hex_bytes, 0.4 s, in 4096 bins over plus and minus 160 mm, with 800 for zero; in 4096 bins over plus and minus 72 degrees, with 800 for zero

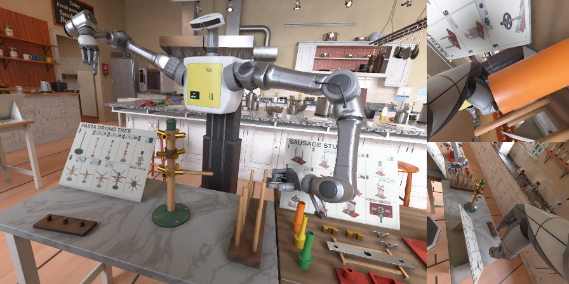R -514 -32 910, -2 100 3, 49 3 -87, 27, tips 14 21 134, 17 81 136, 7 47 80, -11 43 71. L 221 344 689, -92 26 30, -31 0 -95, 10, tips 15 -32 134, 17 -69 135, 7 -47 80, -11 -44 72. Base. Camera 471, 2 27 96, 100 -6 0

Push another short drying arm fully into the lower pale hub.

800800800800800800BD480080080080080080080080080080080080081C7F9808800800800FFF7FE7CB7F68038337FA8028057E58008017EA800800800
